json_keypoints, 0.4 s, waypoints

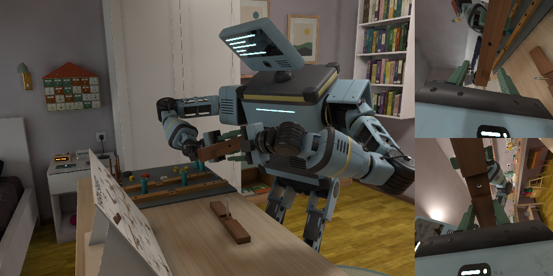R 408 -3 232, -1 97 24, 0 24 -97, 40. L 500 51 249, -1 -97 -24, 1 24 -97, 64. Base. Camera 1213 634 482, -71 -67 -22, -68 73 -3
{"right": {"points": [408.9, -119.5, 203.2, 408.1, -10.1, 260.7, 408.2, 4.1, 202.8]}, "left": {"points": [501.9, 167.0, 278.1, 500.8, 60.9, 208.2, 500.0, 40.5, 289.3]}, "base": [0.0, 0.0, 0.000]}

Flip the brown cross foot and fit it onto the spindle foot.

{"right": {"points": [408.0, -119.8, 203.1, 407.1, -9.4, 256.6, 407.3, 2.8, 207.3]}, "left": {"points": [497.9, 124.7, 263.6, 496.9, 18.7, 193.4, 498.6, -1.9, 274.6]}, "base": [-0.1, 0.1, 0.000]}
